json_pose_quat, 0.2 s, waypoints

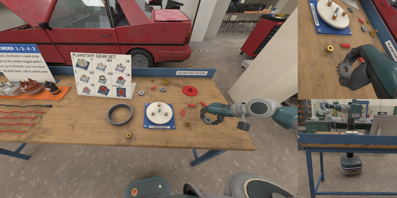R 348 -379 913, 1 0 -100, 83 56 1, 37, tips 15 20 124, 24 74 125, 7 71 125, -9 41 57, -21 41 52. Base. Head -9 48. Camera 128 -19 1390, 66 -11 -74, -16 -99 0
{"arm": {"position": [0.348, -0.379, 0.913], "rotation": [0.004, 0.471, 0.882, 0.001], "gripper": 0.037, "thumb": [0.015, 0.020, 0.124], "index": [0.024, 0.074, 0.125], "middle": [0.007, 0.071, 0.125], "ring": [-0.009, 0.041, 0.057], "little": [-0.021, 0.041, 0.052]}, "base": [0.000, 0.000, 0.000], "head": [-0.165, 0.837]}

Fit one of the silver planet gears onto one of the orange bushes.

{"arm": {"position": [0.383, -0.334, 0.922], "rotation": [0.004, 0.404, 0.915, 0.001], "gripper": 0.022, "thumb": [0.016, 0.038, 0.120], "index": [0.023, 0.065, 0.123], "middle": [0.006, 0.062, 0.122], "ring": [-0.010, 0.042, 0.056]}}
